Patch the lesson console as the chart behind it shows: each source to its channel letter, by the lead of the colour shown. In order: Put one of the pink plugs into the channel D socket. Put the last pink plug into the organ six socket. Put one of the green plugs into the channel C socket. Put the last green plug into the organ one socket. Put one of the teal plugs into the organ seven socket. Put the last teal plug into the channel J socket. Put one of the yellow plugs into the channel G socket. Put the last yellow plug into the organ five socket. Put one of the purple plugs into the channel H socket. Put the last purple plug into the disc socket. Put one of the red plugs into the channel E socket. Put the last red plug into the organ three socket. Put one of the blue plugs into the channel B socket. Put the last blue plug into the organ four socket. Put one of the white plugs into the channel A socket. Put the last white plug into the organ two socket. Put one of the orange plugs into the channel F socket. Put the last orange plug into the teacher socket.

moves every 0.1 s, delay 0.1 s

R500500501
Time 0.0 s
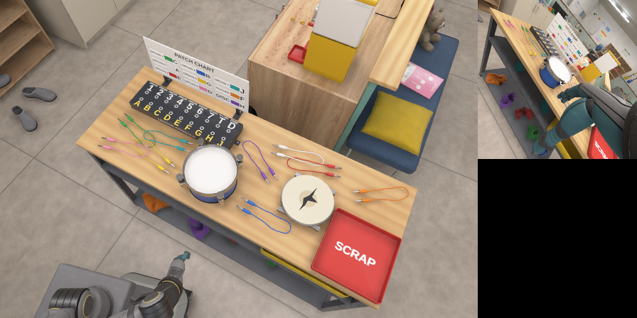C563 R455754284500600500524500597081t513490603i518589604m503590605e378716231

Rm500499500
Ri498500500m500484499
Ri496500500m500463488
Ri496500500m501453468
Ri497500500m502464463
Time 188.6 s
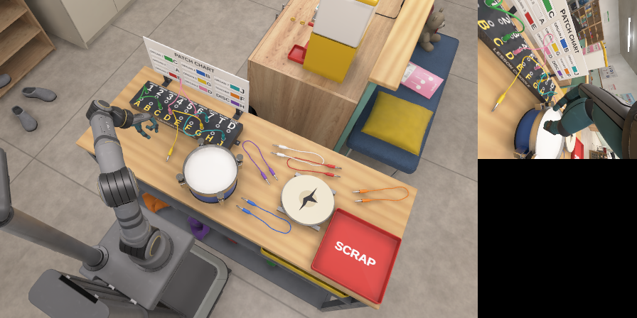C563 R418755405528592471572500570013t512521605i513557605m505537562e423693330

R484565494485518489500
R490570496485518490500
R492572497486518491500
R494568497487516493500
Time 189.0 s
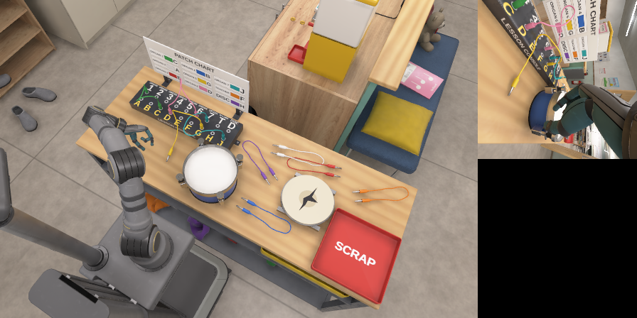C563 R411774402531582451584500554013t512521605i513557605m505537562e421705351

R495562498489513495500e482547535
R497550498493508497500
R499538498496505498500
R500523499
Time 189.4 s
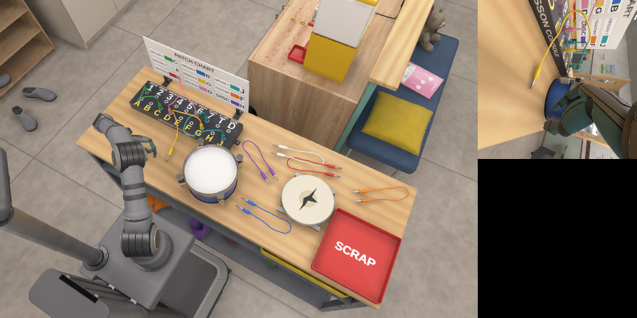C563 R409794401527572436592500539013t512521605i513557605m505537562e415721364

hold
hold
hold
hold
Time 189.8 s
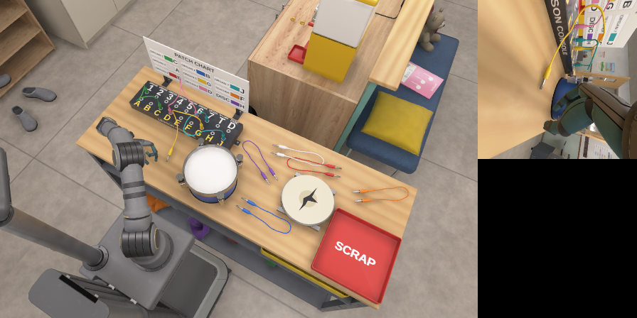C563 R408800400527571434593500538013t512521605i513557605m505537562e414725366

R502489500501498501500
R502478501502497501500
R503463502504493502500
R503453503505489503500
R505444505507484504500
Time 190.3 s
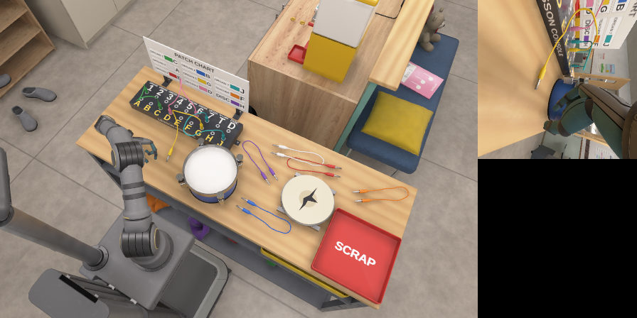C563 R409795401528572437591500540013t512521605i513557605m505537562e415720364

R506442506509481505500
R509448509510479506500
R510457512510478507500
R514471516509478507500
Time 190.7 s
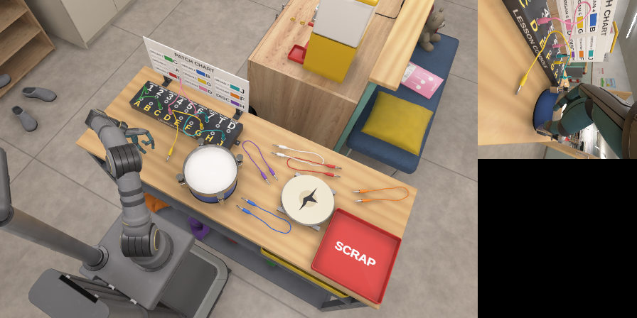C563 R410777403535579450582500557013t512521605i513557605m505537562e418707353

R516483519508478508500
R518492521508478509500e515483473
R518496521508477510500e515485474
R518498521508477510500
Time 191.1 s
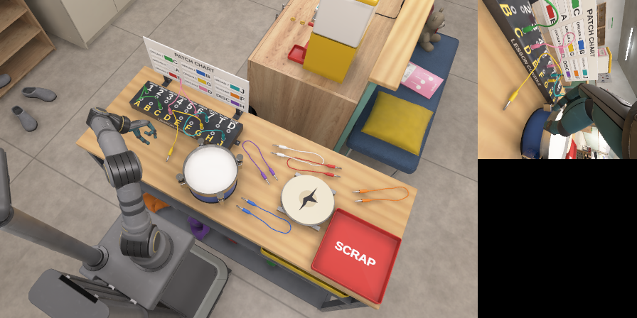C563 R415770410538586467565500576013t512521605i513557605m505537562e422699342

R517498520507477510500
R516499519506478511500
R516499518505478511500
R516499517505478512500
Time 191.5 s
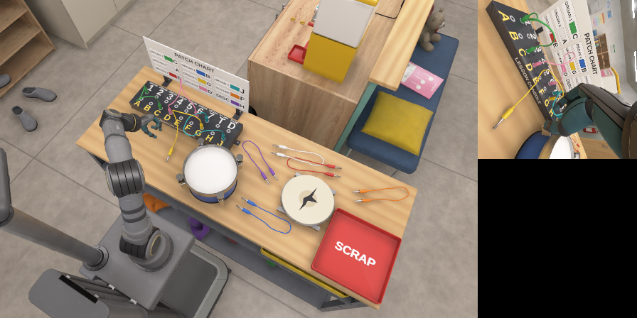C563 R420770417534592483544500590013t512521605i513557605m505537562e426695334

R515499517504478512500
R514501515503478513500
R512504513502477513500
R510508510502477513500
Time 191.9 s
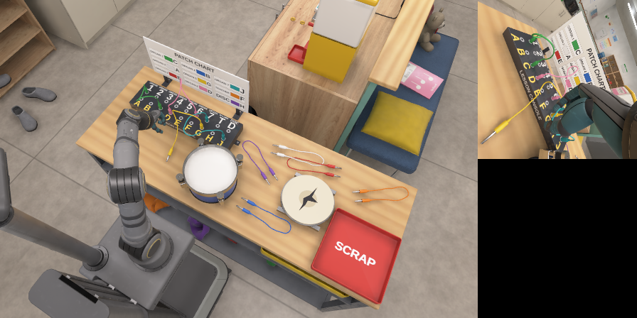C563 R424770423524597494520501598013t512521605i513557605m505537562e428693329

R508511508502478512500
R507513505501478512500
R506515504500478512500
R505515503499478513500
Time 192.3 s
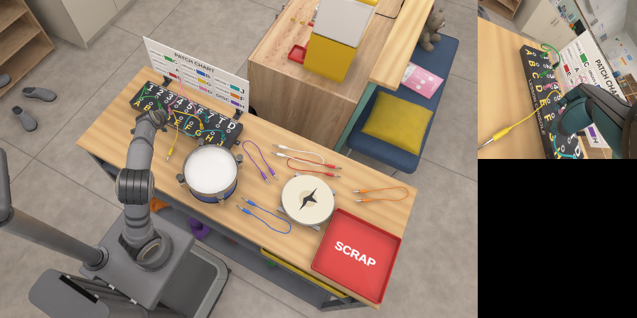C563 R426774426511599500495501600013t512521605i513557605m505537562e434694329

R504515503498477513500
R504515503498477513500
R504515503497477512500
R504516503496478512500
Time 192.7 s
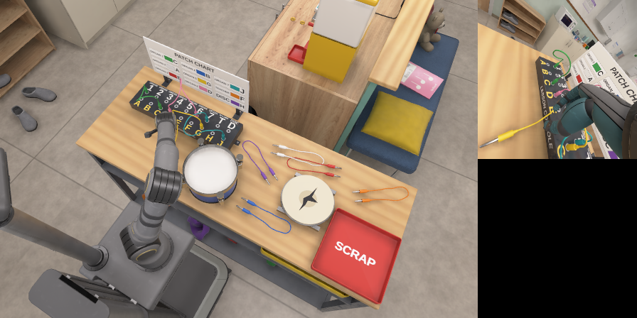C563 R427779426498600498471501596013t512521605i513557605m505537562e452701332

R504517503495478511500
R503517503494478511500
R503517503494477510500
R503517503493477510500e517550526
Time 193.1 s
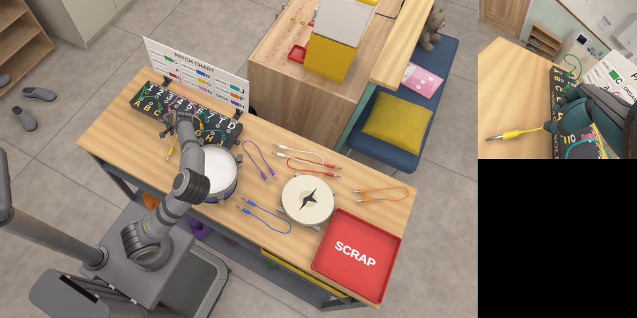C563 R428784427486599491448500585013t512521605i513557605m505537562e466716337

R503518503492477510500e509548529
R503518504491478509500e500546532
R502518504491478508500
R502518504491478507500
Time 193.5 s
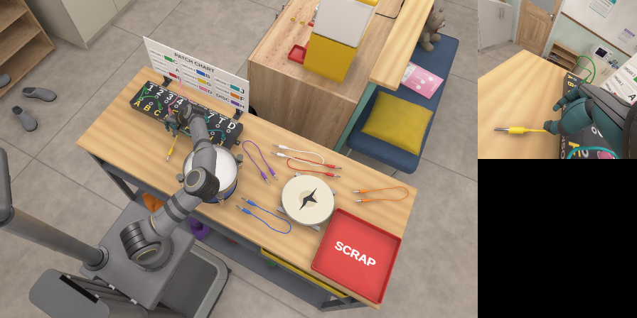C563 R428790428479595479428500569013t512521605i513557605m505537562e471731346

R501518504491479507500
R501521503491481506500
R501523502492485504500
R501524501495490502500
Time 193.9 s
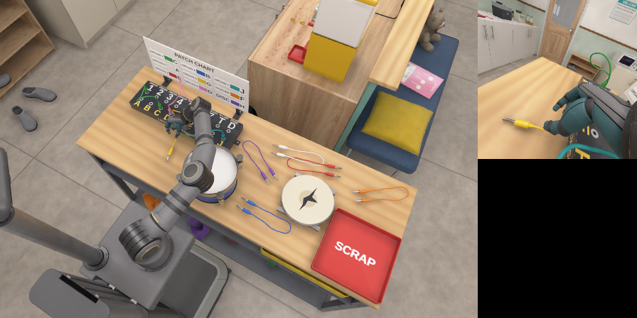C563 R429796429478591464414499550013t512521605i513557605m505537562e464744358

R501521500497494501500
R501515499
hold
hold
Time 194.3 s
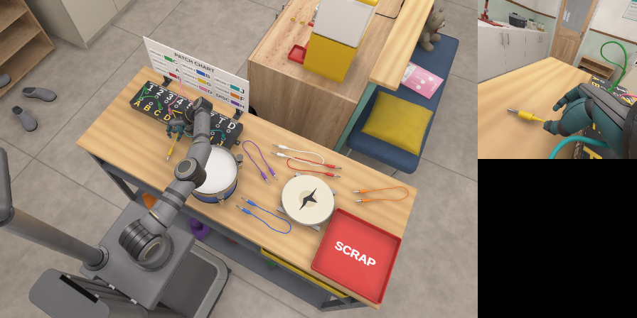C563 R429803429480588458409500542013t512521605i513557605m505537562e458751363

hold
hold
R497501493503501499500
R494504484506502497500
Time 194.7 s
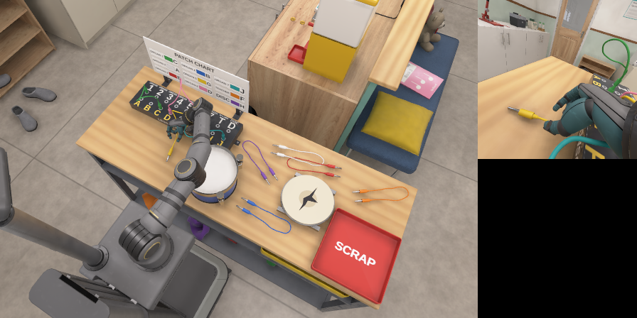C563 R429804429480588458409500542013t512521605i513557605m505537562e458751363

R490506475508503496500
R489508471509503496500
R490511475508503497500
R493514482506502498500
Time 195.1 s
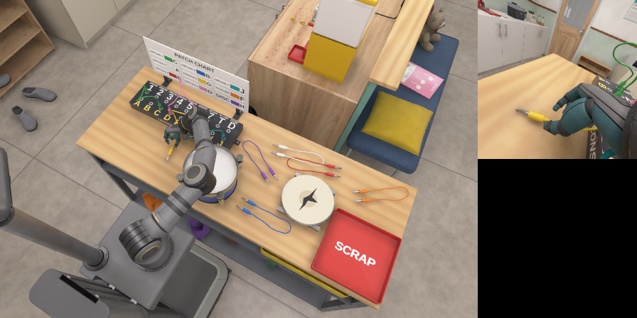C563 R426806422483592466410500545013t512521605i513557605m505537562e467745355

R496515490
R499514495
R500510498
hold
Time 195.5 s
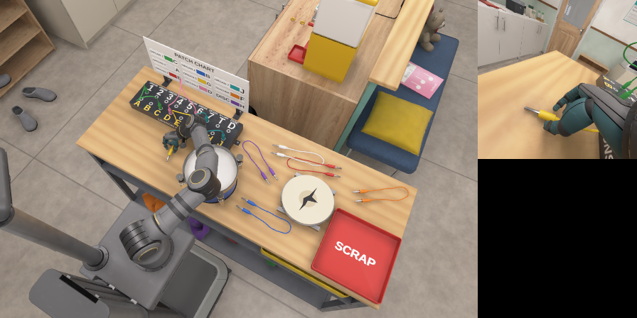C563 R425811419484594470411500546013t512521605i513557605m505537562e471743350

hold
hold
Rt501504500i500497500
Rt500506500i500495500
Rt500506500i500495500
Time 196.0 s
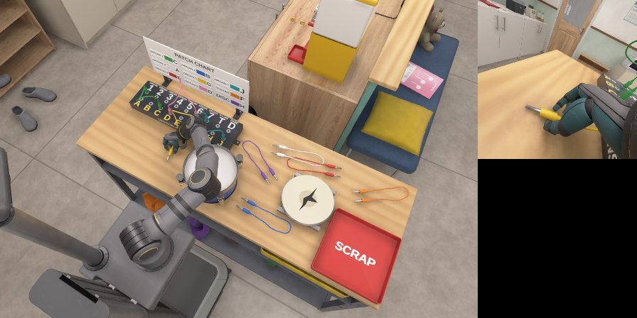C563 R425812419484594470411500546012t512522605i513557605m505537562e471744351

Rt500506500i500495500
Rt500506500i500494500
Rt500504500i500496500
Rt501510496i502490496m500500499
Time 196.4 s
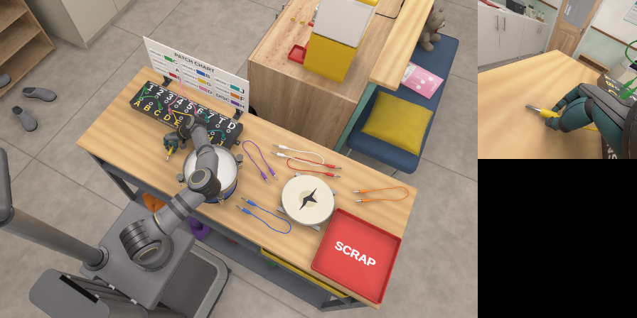C563 R425812419484594470411500546004t513528605i513552606m505537562e471744351

Rt502520491i503481491m500500497
Rt503527487i505474487
Ri505476488m500500497
Ri505476488m500500497
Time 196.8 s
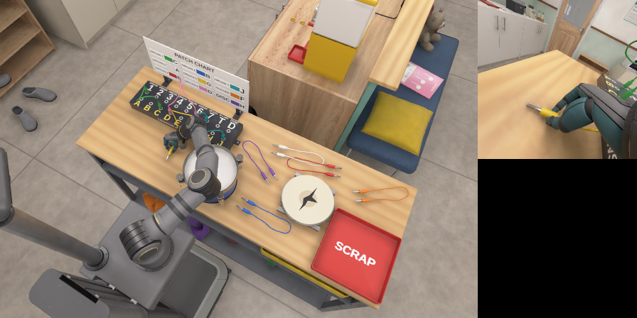C563 R425812419484594470411500546001t513530604i513550605m505537560e471744351

hold
Rm500500497
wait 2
R500490500500501499500m500500498
R500480500501501499500e502490495
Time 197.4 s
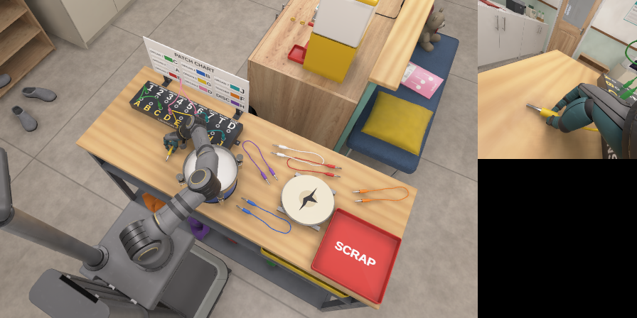C563 R425812419484594470411500546001t513530604i513550605m505537556e471744351

R501467501504503498500e504481489
R501458501507505496500m500501498e505473483
R502450502511509494500
R501446502514511492500
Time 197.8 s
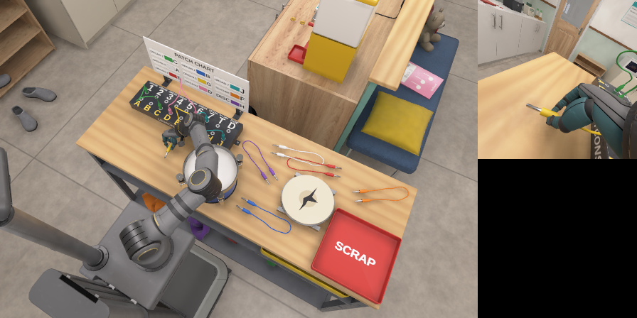C563 R425803419485595473412500548001t513530604i513550605m505537554e472739348

R501444503515513490500
R501443503516514488500
R501443504516514487500
R500444504516514487500
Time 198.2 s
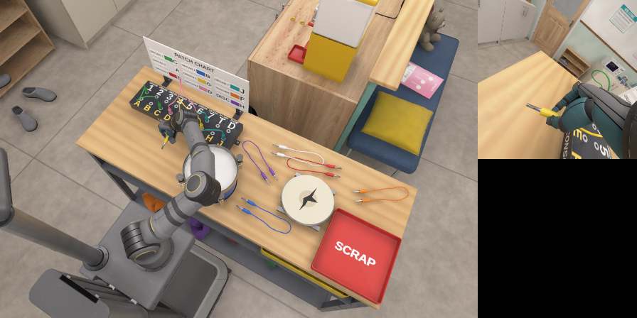C563 R425786421493599491420500560002t513530604i513550605m505538553e471723338

R500445504515514486500
R501447505515514486500
R504453509514514485500
R508461515514514484500
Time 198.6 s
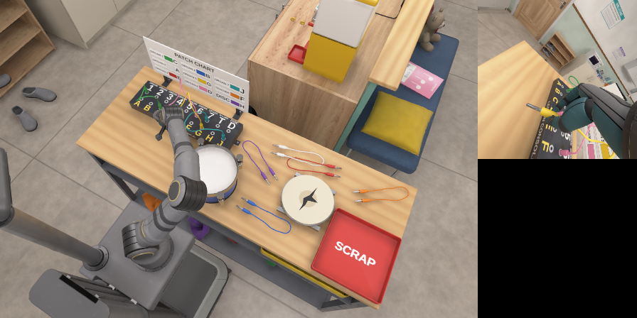C563 R426768423509599508430500572002t513530604i513550605m505538553e462707328

R512473525513514484500
R514483534512515483500
R514491543512515483500
R513495550511515482500e468500534
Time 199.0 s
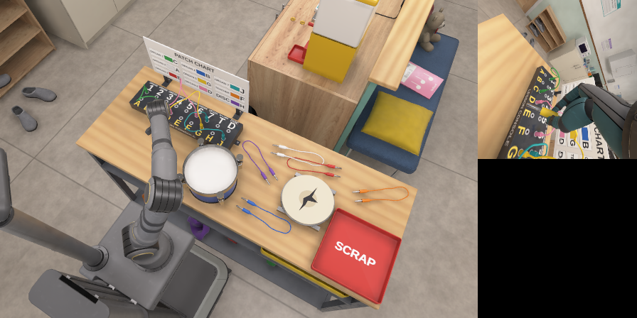C563 R430758430528594519443501582002t513530604i513550605m505538553e449698326

R512498554511514481500
R511501554510514481500
R509508551510514480500
R508515546509514480500
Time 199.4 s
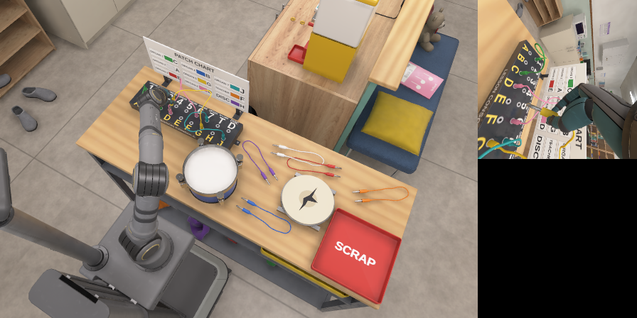C563 R434756446549584523457501590001t513530604i513550605m505538553e440699338

R506527538508514479500
R505538530507515479500
R503548522506514478500
R502553516505514479500
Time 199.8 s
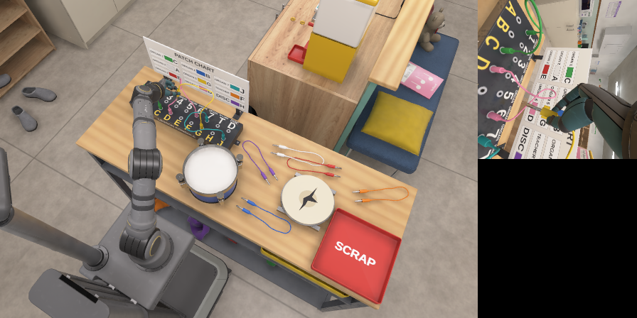C563 R437762460569569520472500596001t513530604i513550605m505538553e432707352

R502554512504512481500
R501552509503510484500e481544531
R501544506502506489500
R501534503501504494500
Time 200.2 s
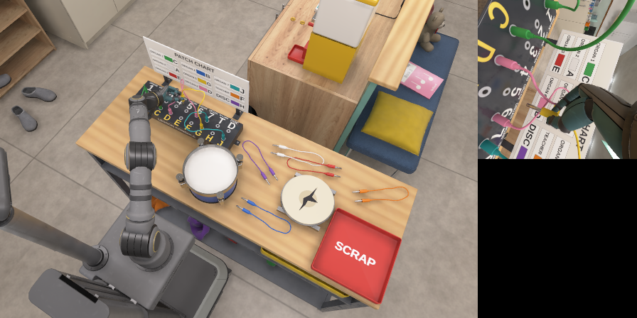C563 R438778464585552512486500599001t513530604i513550605m505538553e424720364

R502521501
hold
R501504499500500499500
hold
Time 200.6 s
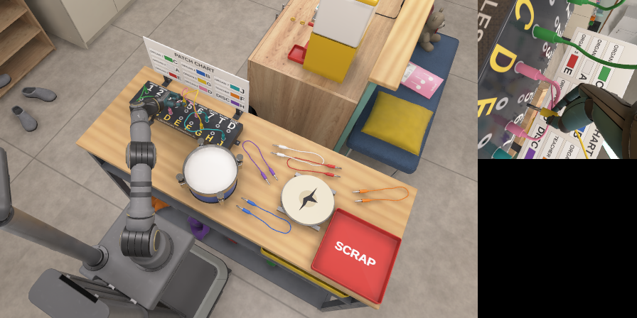C563 R439787465588547509490500599001t513530604i513550605m505538553e422727368

hold
hold
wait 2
R500503501
R500507503
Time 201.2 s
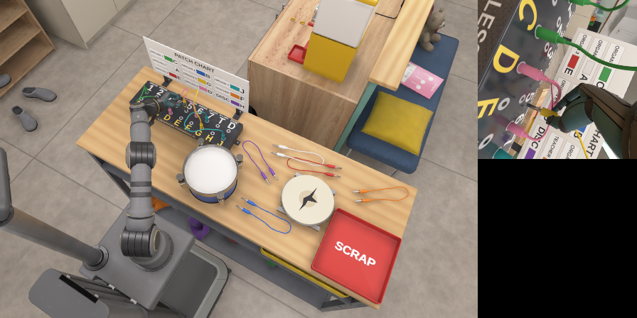C563 R439787465588547509490500599001t513530604i513550605m505538553e422727368

R500509503
R500509503
R500508501
R500507500
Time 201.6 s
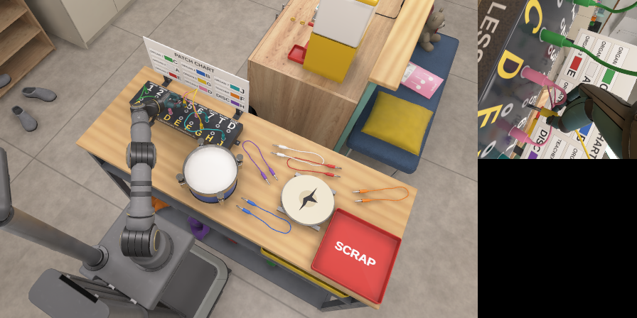C563 R438790466588547509490500599001t513530604i513550605m505538553e422729369

R501505500
hold
hold
hold
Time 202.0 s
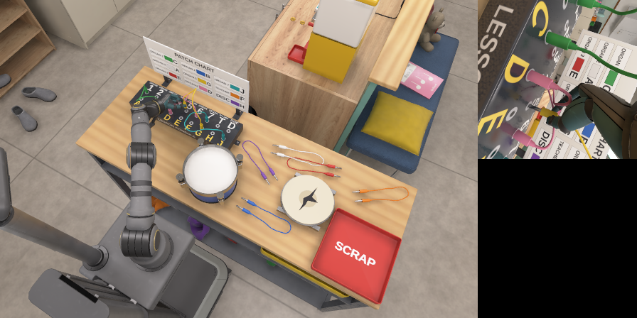C563 R438792466588547509490500599001t513530604i513550605m505538553e421731369

R501501497
R501503494
R501506494
R501509496
R501509498
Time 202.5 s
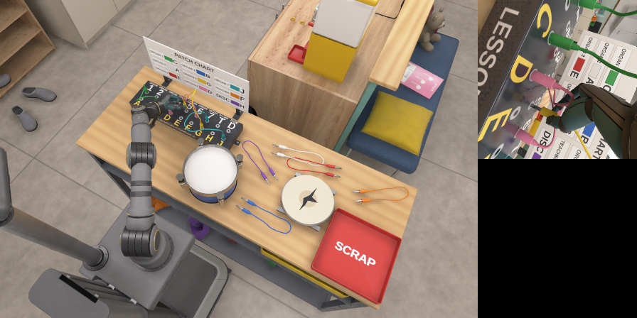C563 R438793465588547509490500599001t513530604i513550605m505538553e421730369

R501508499
hold
R501504499i505475488
Rt502519492i504481492m500500502
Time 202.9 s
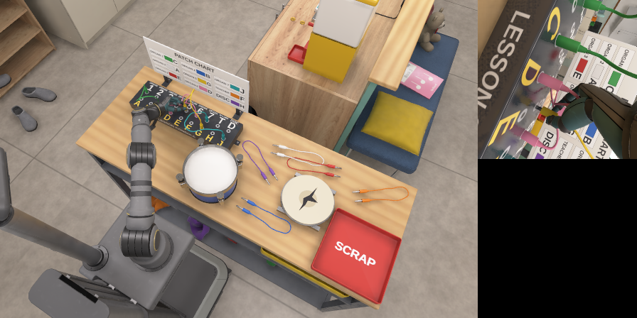C563 R438795465588547509490500599001t513530604i513550605m505538553e421731370

Rt500505498i501494498m500499506
Rt500495500i500504500
Rt500494500i500505500m500499507
Rt500494500i500505500
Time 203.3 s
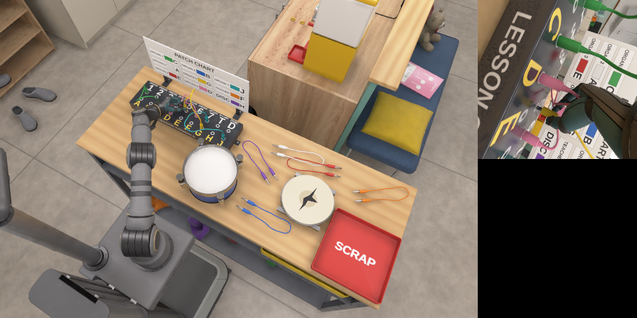C563 R438795465588547509490500599003t513528604i513551605m506537557e421731370

Rm500499503
R501499500t500499500m500500502
R501498500500500502500
R502494500499500509500
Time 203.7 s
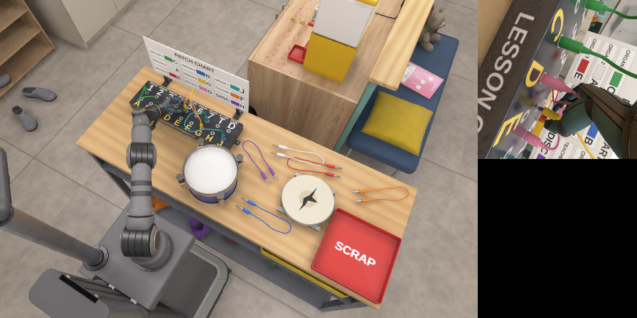C563 R438796465588547509490500599010t513523604i513556605m506536562e421732370

R503488500498500516500i499500500
R504483500498500522500
R504483500498500525500
R503486500498500525500i500499500
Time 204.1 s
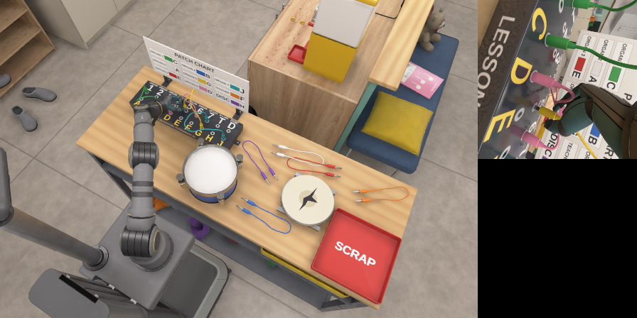C563 R438794465581558508490500599010t513523604i512556605m506537563e425728368

R504491500497500525500
R504494500497500525500
R504496500498500525500
R504497500498500525500
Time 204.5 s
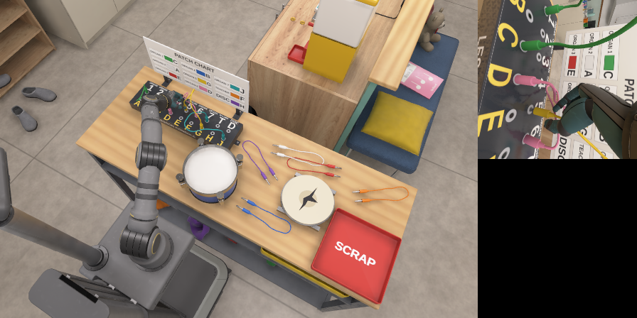C563 R439791465562579506490501599010t513523604i512555605m506537563e432723365

R504498500498500525500
R504498500498500525500
R504498500498500525500t499502500i500498500
R505498500498500524500t500504500i501496500
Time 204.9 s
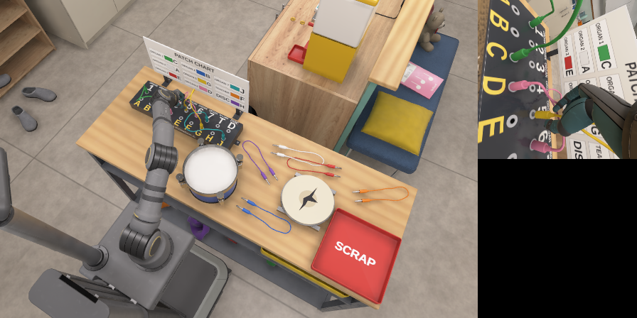C563 R439791465538593504490500599010t513523604i512555605m506537563e441724363

R505498500498500523500t500504500i501496500
R504498500498500517500t500504500i500495500
Rt500504500i500496500
Rt500501500i500498500
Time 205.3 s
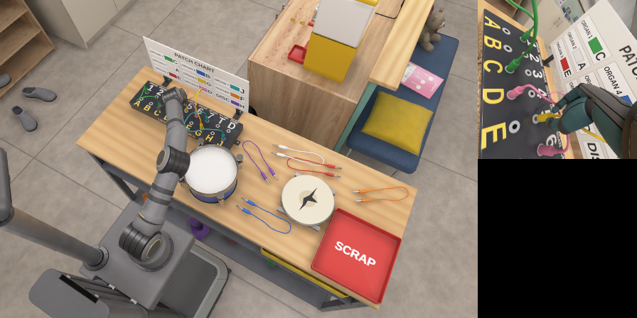C563 R439791465513599501490500599004t513527604i513551605m506537563e448728362

R501500500t501510497i502490497m500500498
R501505500t500501500i500498500m499500500
R500510499t501509497i502490497m500500499e504506501
R500516499t502518492i503482491m500500497e504509502
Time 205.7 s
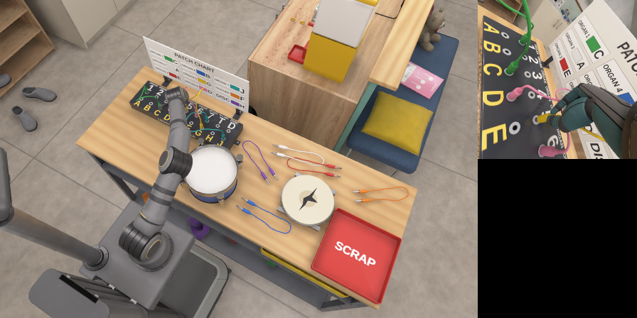C563 R439791465510599501490500599000t513531604i514547605m505537562e449729362

R501520499t502522490i504478489e503509502
R501523499t502519492i503481491m500500497
R502523499t501517493i502482491m500500497
R502518499t501516493i503483492
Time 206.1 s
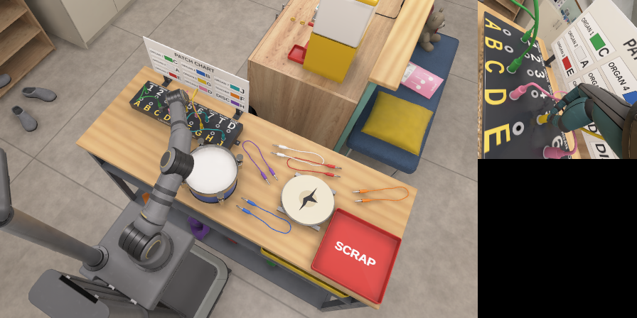C563 R439794465510599502490499599000t514533603i514546605m505537559e450731363

Rt500514494i502485493m500500497
Rt500513495i501487494
R502517499t500512496m500500498
Rt501512496m500500498
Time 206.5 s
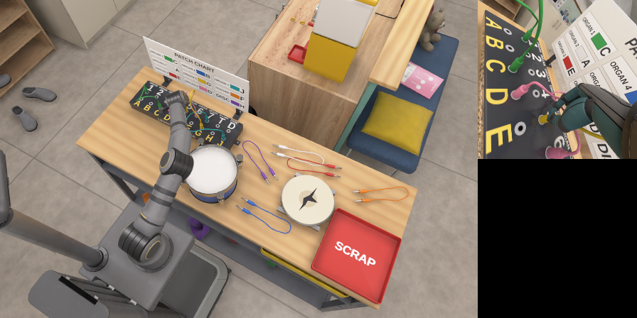C563 R438795465510599502490499599000t513534603i518544604m505537556e450732363

Rt505513496i503487494m500500498
Ri503486494
R507515500499500500500t505513495m500501498
R505514502
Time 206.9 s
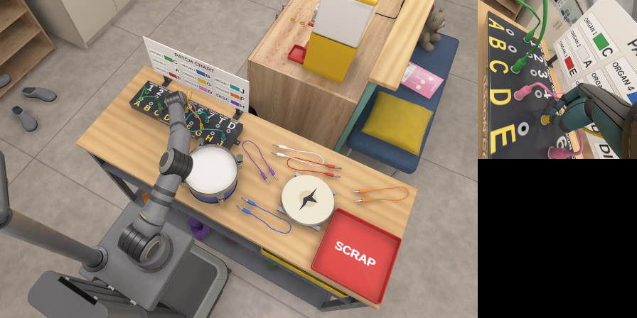C563 R438796464510599502490499599000t511536602i518540603m505537554e450732363

R505511503i499492496
R506504503t504510497
R506498503t504509497m500500501
R505498503t502501500i497499499m500499504
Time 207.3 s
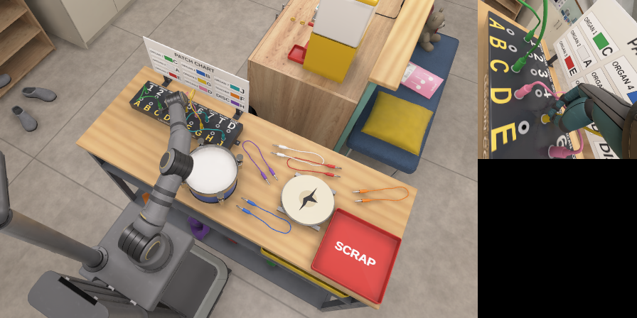C563 R438796464510600502490499599000t511536601i518540603m505538552e450732363

R504497502t501491502i496510502m500499507
R505495501t501487502i496517503m500498507
R506489501i497519503m500499507
R506480500i497518502m500500506
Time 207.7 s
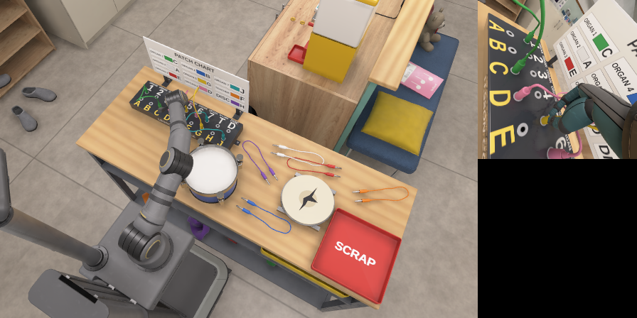C563 R438795465510600501489500599000t512529603i516545603m505537558e450731363

R501472500i498506500m500501505
R501466500i499500500m500501502
R501468500m500500499
R501478500i500498500
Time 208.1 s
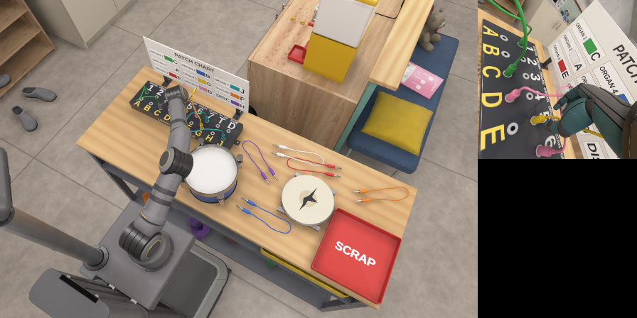C563 R439787465510600501490500599014t513522604i513559605m505537565e450728362

hold
R501496499i500499500
hold
hold
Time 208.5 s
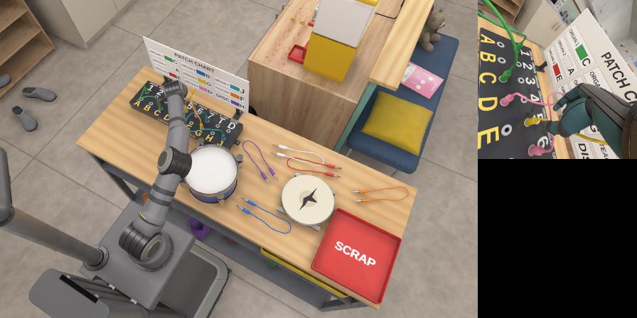C563 R439782465510600501490500599013t513521604i513558605m506536563e449727361

hold
hold
hold
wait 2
R502497490
